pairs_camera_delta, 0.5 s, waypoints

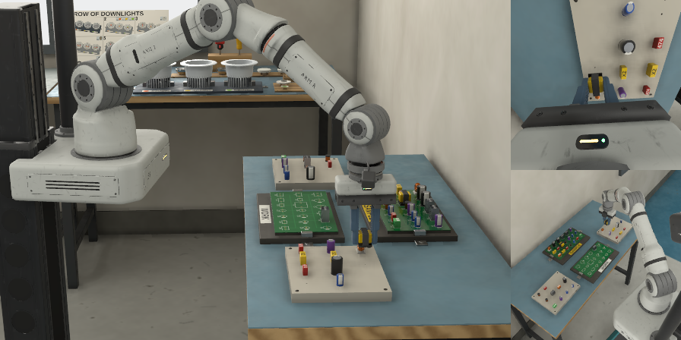R 211 130 1645, 2 96 29, -100 2 -1, 25. Base. Camera 680, -1 -96 -29

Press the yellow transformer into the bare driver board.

position x=-24 y=-47 z=+64 rotation rx=+0.1 ry=+0.0 rz=+0.1 grip=-25
